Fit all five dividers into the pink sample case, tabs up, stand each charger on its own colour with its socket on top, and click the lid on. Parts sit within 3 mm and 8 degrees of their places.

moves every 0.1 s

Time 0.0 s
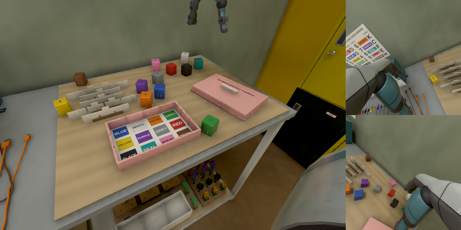C542 R531528403499600500435499576119t521486652i530630654m506630655e642515330 L399519315500600500565500424119t522514652i530370654m506370654e362504200 E460542

hold
B500499499
B499496497
B497492494
B495488491
B494485488
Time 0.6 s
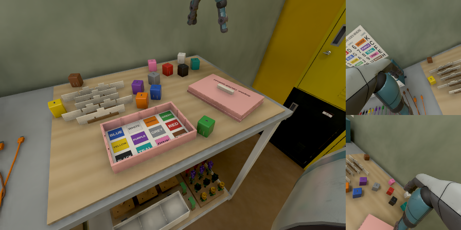C542 R531528403500600500435499576119t521486652i530630654m506630655e643514330 L399519315501600500565500424119t522514652i530370654m506370654e362504200 E460542

B493481485
B491477482
B490474479
B488471477
B487468475
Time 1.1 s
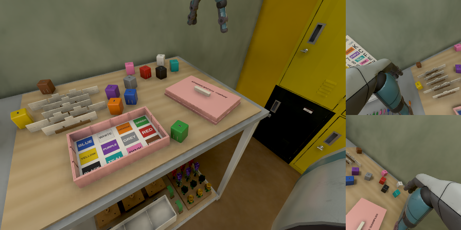C542 R531528403500600500435499576119t521486652i530630654m506630655e642514330 L399519315501600500565500424119t522514652i530370654m506370654e362504200 E460542

B486466473
B486464471
B485463470
B485461469
B484460468
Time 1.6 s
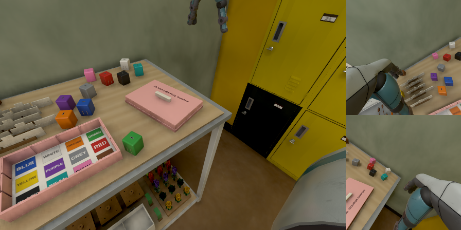C542 R531528403499600500435499576119t521486652i530630654m506630655e642515330 L399519315501600500565500424119t522514652i530370654m506370654e362504200 E460542

B484459468
B484460468
B484460468
B484461468
B484461469
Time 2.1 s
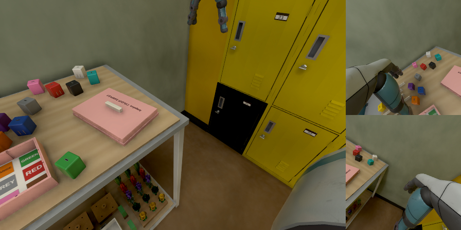C542 R531528403499600500435499576119t521486652i530630654m506630655e642515330 L399519315500600500565500424119t522514652i530370654m506370654e362504200 E460542

B485463470
B486464472
B487467474
B488469476
B489472477
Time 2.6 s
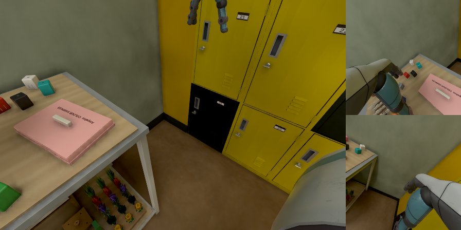C542 R531528403499600500435499576119t521486652i530630654m506630655e642515330 L399519315500600500565500424119t522514652i530370654m506370654e362504200 E460542

B490475480
B492478483
B493482486
B495485488
B496489491
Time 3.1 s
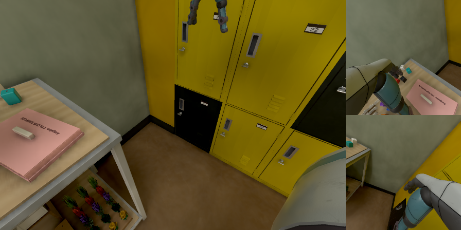C542 R531528403499600500435499576119t521486652i530630654m506630655e642515330 L399519315500600500565500424119t522514652i530370654m506370654e362504200 E460542

B497493495
hold
hold
hold
hold
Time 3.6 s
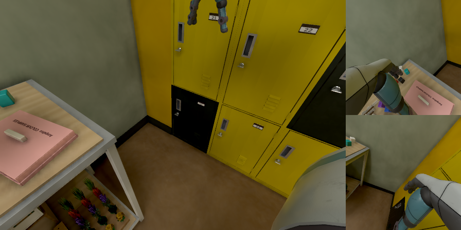C542 R531528403499600500435499576119t521486652i530630654m506630655e642515331 L399519315500600500565500424119t522514652i530370654m506370654e362504200 E460542

hold
hold
hold
hold
hold
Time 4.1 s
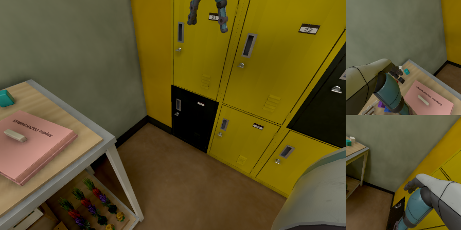C542 R531528403499600500435499576119t521486652i530630654m506630655e642515330 L399519315500600500565500424119t522514652i530370654m506370654e362504200 E460542

E506500
E525499
E554498
E588497
E619496
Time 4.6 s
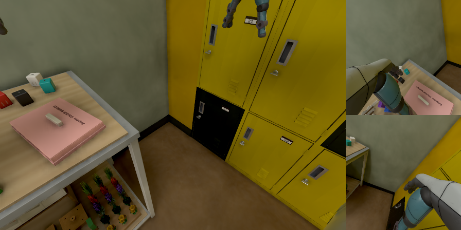C541 R570528392500600501454499589119t521486652i530630654m506630655e661515296 L421519337500600500546500411119t522514652i530370654m506370654e359504233 E473541

E642495
E657494
E662494
E657495
E642495
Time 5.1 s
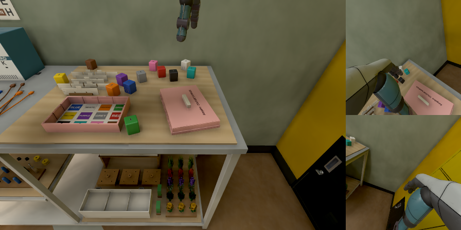C540 R667529294500600501532499595119t521486652i530630654m506630655e661515162 L523519363500600500468500405119t522514652i530370654m506370654e405504335 E519540

E617496
E585497
E550498
hold
hold
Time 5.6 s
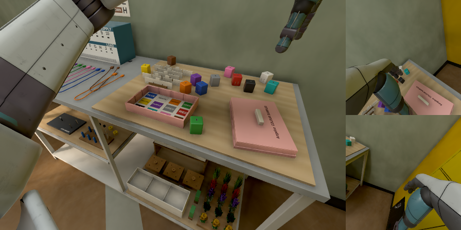C539 R679529231500600501564499577119t521486652i530630654m506630655e626516110 L570520346500600500436500423119t522514652i530370654m506370654e450505363 E540539

hold
hold
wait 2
L497502505t500498501i500502501m500502500
L494504510t500495501i500505501m500506500
L490506517t500492501i500508501m500509500
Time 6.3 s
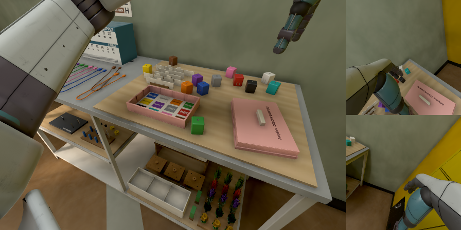C539 R679529230500600501564499577119t521486652i530630654m506630655e626516109 L569521349500600500436500424115t522510653i530375655m506374654e449506364 E540539

L486508522500499500500t500491501i500509500m500510500
L483510528500498500500t500490500i500509500m500510500
L480512533501498500500t499490500i500510500m500510500e471511501
L478513538501498499500t499489500i500510500m500510500e470513500
L476513540501497499500t500489500i500510500m500511500e469513499
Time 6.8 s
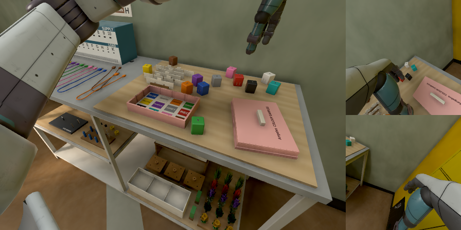C539 R679529230500600501564499577119t521486652i530630654m506630655e626516109 L559526365501600500438501422082t521493653i530391655m506391654e437511365 E540539

L475514541t500489500i500510500m500511500e470513498
L475513541501497500500t500490500i500511500m500511500
L475514540501497500500t500491500i500511500m500511500
L475514540501497500500t500491500i500511500m500511500
L475514541501497499500t500491500i500510500m500511500e476511496
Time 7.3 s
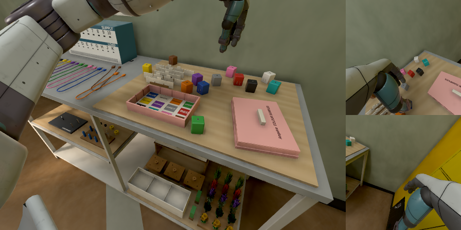C539 R679528230500600501564499577119t521486652i530630654m506630655e625515109 L547533386501600501442502419049t521478653i530409655m506409655e423518363 E540539

L476513541t500491500i500510500m500510500e476509495
L476514541501498500500t500490500i500511500m500510500e477508495
L475515540501497500500t500490500i500506500m500510500
L476514541501497499500t500489500i500506500m500505500
L476514541501497499500t500496500i500505500m500504500
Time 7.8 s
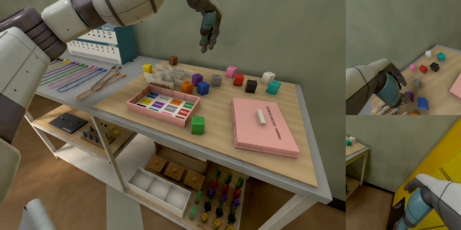C539 R679529230500600501564499577119t521486652i530630654m506630655e626516109 L534540407502600502446503416020t521463654i530421655m506422655e412524361 E540539

L475514540501497500500t500496500
L475515540501497500500t500496499i500504499m500503500e485505495
L476515540501497499500t500498500i500500499m500501500
L476515540501497499500t500499500i500499500
L476518540501498500500m500499500
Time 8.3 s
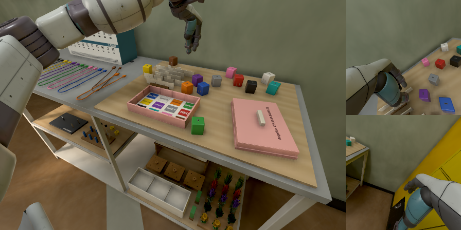C539 R679530230500600501564499577119t521486652i530630654m506630655e626516109 L522549428502600503450504414015t521460653i530424654m506425655e406528359 E540539

L476518540501498500500
L476519539501497500500
L477520538502497499500e494505498
L478523537502497499500e496504499
L479525535
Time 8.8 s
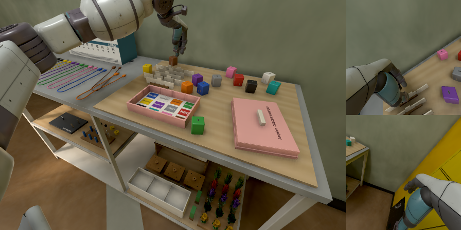C539 R679529230500600501564499577119t521486652i530630654m506630655e626516109 L510559448503600504454505411016t521460653i530424655m506424655e403531358 E540539

L483526530501498500500
L487526523501498500500
L492523513
L496519506
L499513501
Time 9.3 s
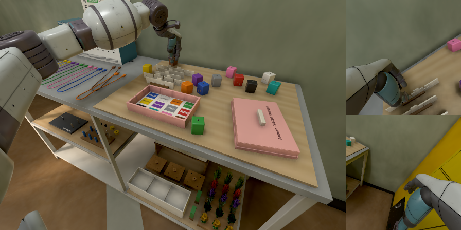C539 R679529230500600501564499577119t521486652i530630654m506630655e626516109 L505570456503600505455506411016t521460653i530424655m506424655e403535358 E540539

L500509500
hold
hold
hold
L500504500
L499508500500499500500
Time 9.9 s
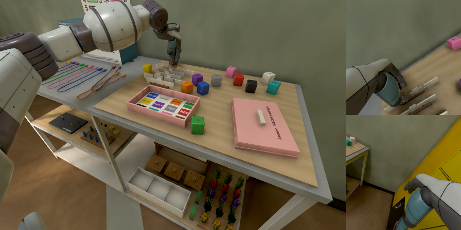C539 R679529230500600501564499577119t521486652i530630654m506630655e626516109 L505572456503600505456506411016t521460653i530424655m506424655e403536358 E540539

L499514500
L500517500t500497500i500502500m500502500
L500516500t500494500i500505500m500505500e498501499
L500512500i500506500m500505500
L500507500t500495500i500506500m500506500
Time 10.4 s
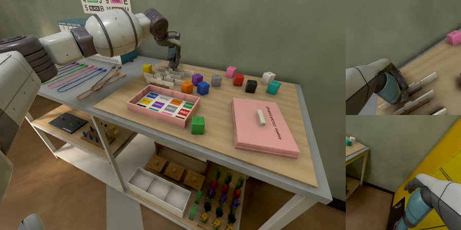C539 R679529230500600501564499577119t521486652i530630654m506630655e626516109 L505580456503600505456506410007t521455654i530428655m506428655e402537358 E540539

L500505500t500495500i500506500m500506500
Lt500495500i500506500m500506500
Lt500496499i500503499m500501499
Lt501489496i500506497m500502498
Lt502482493i500510495m500504497
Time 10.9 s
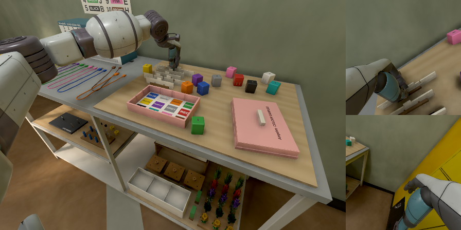C539 R679529230500600501564499577119t521486652i530630654m506630655e626516109 L505581456503600505456506410000t522452654i530433655m506432655e402538358 E540539

Lt502482493i499512495m500506497
Lt502482493i499513495m500507497
L500496500
L500491500
L500484499m501507497
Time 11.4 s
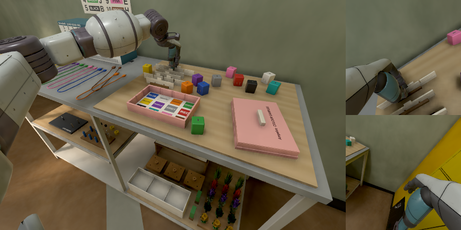C539 R679529230500600501564499577119t521486652i530630654m506630655e626516109 L504579456503600505456506410000t521451653i530433655m505433654e402537358 E540539

L500477498
L499473491
L498473478
L496478464
L496482454e474493487
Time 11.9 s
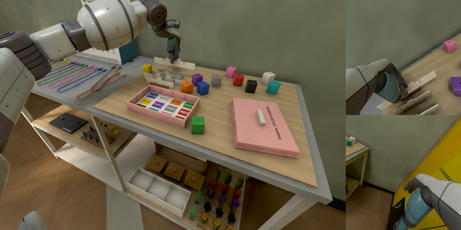C539 R679529230500600501564499577119t521486652i530630654m506630655e626516109 L504567448503600506456506410000t521451653i530433655m506433654e397535356 E540539

L495487449
L495490447
L495494446
L495497446
L495498446498500501500
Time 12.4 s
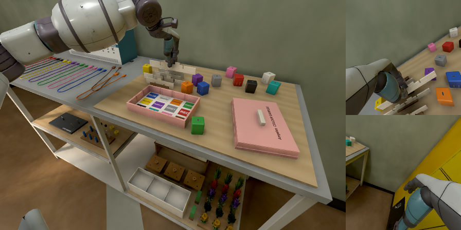C539 R679529230500600501564499577119t521486652i530630654m506630655e626516109 L501563421503600506456507410000t521451653i530433655m506433654e384534348 E540539

L495499446
L495501446
L496503445498500500500
L496506448
L496509452
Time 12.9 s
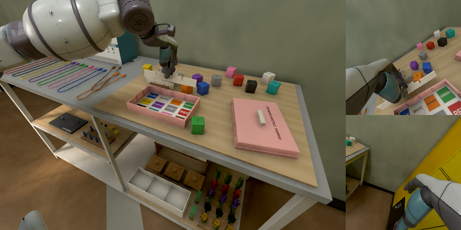C539 R679529230500600501564499577119t521486652i530630654m506630655e626516109 L499563394503600506457506410000t521451653i530433655m506433654e375534341 E540539

L496511462
L498513474
L499513486
L500512494
L500508498
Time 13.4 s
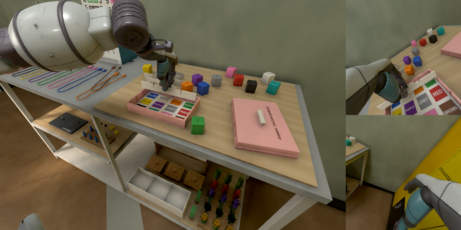C539 R679529230500600501564499577119t521486652i530630654m506630655e626516109 L497569382502600505457505410000t521451653i530433655m506433654e371535338 E540539

L500504500
L500501500499500500500
hold
hold
hold
L500501500502501501500
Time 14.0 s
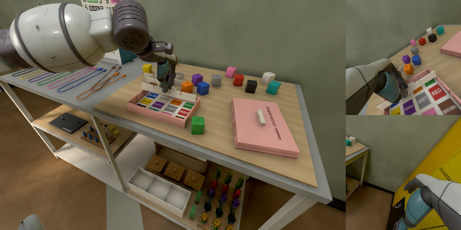C539 R679529230500600501564499577119t521486652i530630654m506630655e626516109 L497570382502600504457504410000t521451653i530433655m506433654e371535338 E540539

L500502499504502502500
L500504499
L500505500502500502500
L501504499
L503503499500500500500
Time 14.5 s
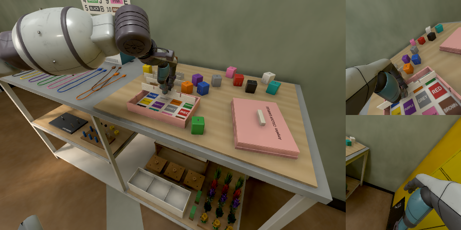C539 R679529230500600501564499577119t521486652i530630654m506630655e626516109 L497572381499600508455507411000t521451653i530433655m506433654e371535338 E540539

hold
L501502499
L500503499499500498500
L500504500
L499503501499500498500
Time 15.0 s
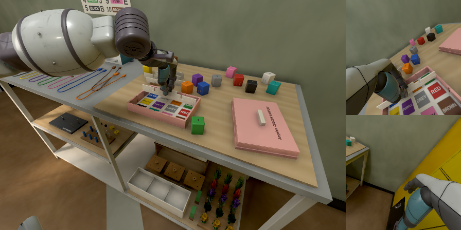C539 R679529230500600501564499577119t521486652i530630654m506630655e626516109 L498573381501600507455507411000t521451653i530433655m506433654e371535338 E540539

L499502501
hold
hold
hold
L500504500499500499500
L500507500499500498500
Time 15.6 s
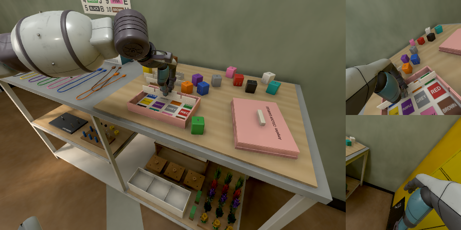C539 R679529230500600501564499577119t521486652i530630654m506630655e626516109 L498574381503600506455507411000t521451653i530433655m506433654e370535337 E540539

L500510500
L500510500
L500510500
L501508500t501486495i500509496m500505497
L501506500t500495499i500503499m500502499
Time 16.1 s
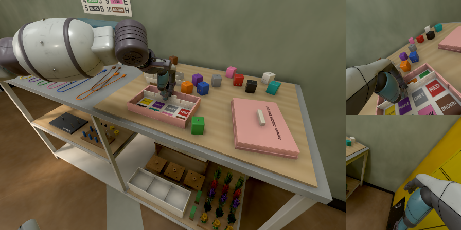C539 R679529230500600501564499577119t521486652i530630654m506630655e626516109 L498579381504600505455507411000t521451653i530433654m506433654e369536336 E540539

L500504500t500501500i500499500m500499500
hold
Li500499500m500499500
Lt500501500i500499500m500499500
Lt500503500i500497500m500497500
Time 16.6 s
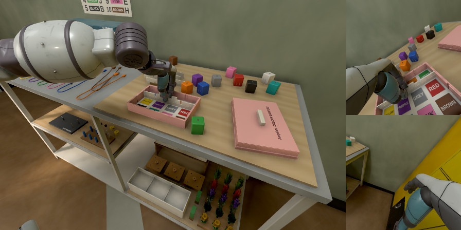C539 R679529230500600501564499577119t521486652i530630654m506630655e626516109 L498580381504600505455507411002t521453653i530431655m506431655e369536336 E540539

Lt500507500i500493500m500493500
hold
hold
L500494500t500501500i500499500m500499500
L500487500
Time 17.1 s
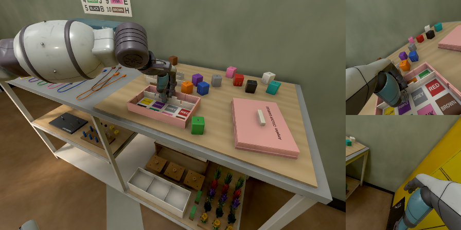C539 R679529230500600501564499577119t521486652i530630654m506630655e626516109 L498579381504600505455507411015t521460653i530424655m506424655e369536336 E540539

L500479502
L499475508
L497476523
L495480538e506495506
L494487549500500501500e508496508
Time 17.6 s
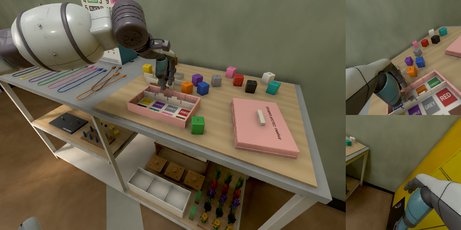C539 R679529230500600501564499577119t521486652i530630654m506630655e626516109 L497569390504600505455506411015t521460653i530424655m506424655e370535338 E540539

L493491554e509497509
L492497556e510501508
L492499556501499500500e511500509
L492503553e511500509
L493506548
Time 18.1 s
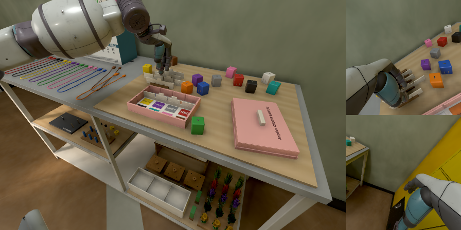C539 R679529230500600501564499577119t521486652i530630654m506630655e626516109 L493566418503600505456506411015t521460653i530424655m506424655e376534342 E540539

L495511536
L497513524
L499512511
L498510504
hold
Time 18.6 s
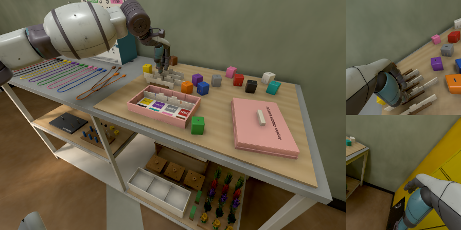C539 R679529230500600501564499577119t521486652i530630654m506630655e626516109 L491572429503600505456506410015t521460653i530424655m506424655e379535344 E540539

L500502500
hold
hold
hold
L500504499
L500508499
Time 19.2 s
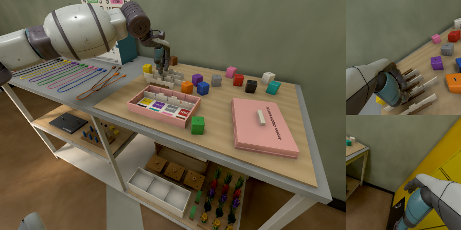C539 R679529230500600501564499577119t521486652i530630654m506630655e626516109 L491573429503600506456507410015t521460653i530424655m506424655e379535344 E540539

L500514500
L500517500t500498500i500502500m500502500
L500516500t500495500i500505500m500505500
L500512500t500495500i500506500m500505500
L500508500t500495500i500506500m500506500
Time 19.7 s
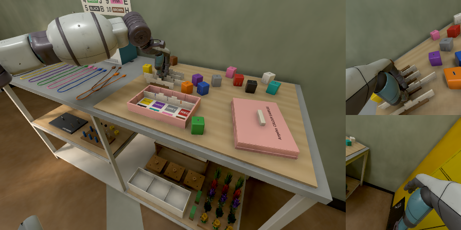C539 R679529230500600501564499577119t521486652i530630654m506630655e626516109 L491580429503600506456507410007t521456653i530429655m506428655e378537344 E540539

L501504500t500495500i500506500m500506500
Lt500496500i500506500m500506500
Lt500499499i500502499m500501499
Lt501492497i500505497m500502498
L500501500t502485494i499509495m501504497
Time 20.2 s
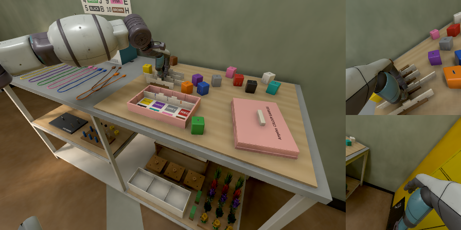C539 R679529230500600501564499577119t521486652i530630654m506630655e626516109 L491581429503600506456507410000t521453653i530433655m505433654e378537344 E540539

L500499500t502481493i499512495m501506497
L499494500
L499487500t502483494
L500478499
L501471497
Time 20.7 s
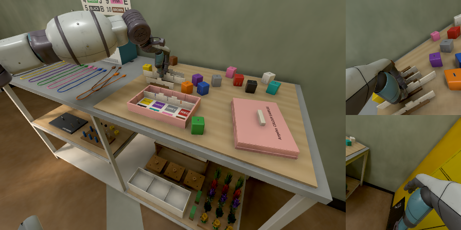C539 R679529230500600501564499577119t521486652i530630654m506630655e626516109 L491576429503600506456507411000t521451652i529434654m506433654e378536344 E540539

L501466487
L500464477
L500467464
L501474455499500501500
L501483449
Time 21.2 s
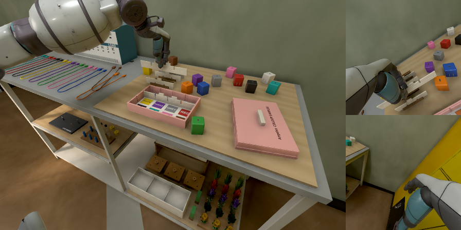C539 R679529230500600501564499577119t521486652i530630654m506630655e626516109 L492560415503600506456507410000t521451652i529433654m506433654e375534342 E540539

L501488447
L501495446
L501499446
L502505446
L502509447
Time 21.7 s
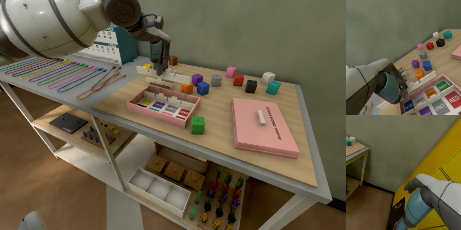C539 R679529230500600501564499577119t521486652i530630654m506630655e626516109 L492557388503600506456507410000t521451652i529434654m506433654e369533336 E540539

L501516453
L501521461
L500524474
L500522486
L500516495
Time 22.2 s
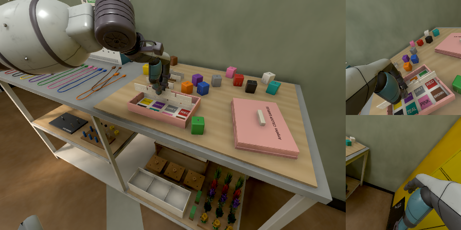C539 R679529230500600501564499577119t521486652i530630654m506630655e626516109 L492567371502600506456506410000t521451652i529434654m506433654e365534333 E540539

L500511499
L500506500
L500503500
hold
hold
L500502500500500502500
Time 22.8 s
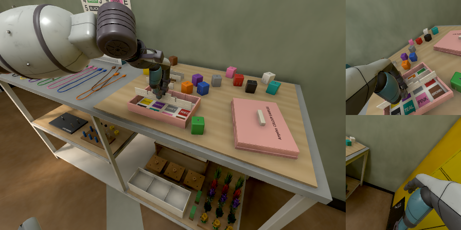C539 R679529230500600501564499577119t521486652i530630654m506630655e626516109 L493570371502600505456506410000t521451652i529434654m506433654e365534332 E540539

L500504500500500504500
L500505500
L501505500
L502503499501500501500
L502502498
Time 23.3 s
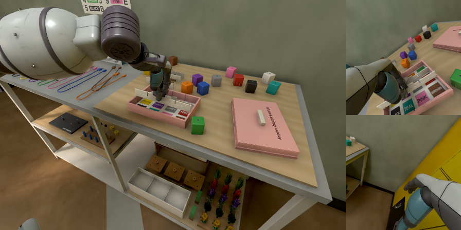C539 R679529230500600501564499577119t521486652i530630654m506630655e626516109 L493572370499600505456504410000t521451652i529434654m506433654e367535334 E540539

L502501499500500500500
L501502499499500499500
L500503500499500498500
L500504500499500498500
L499503500499500498500
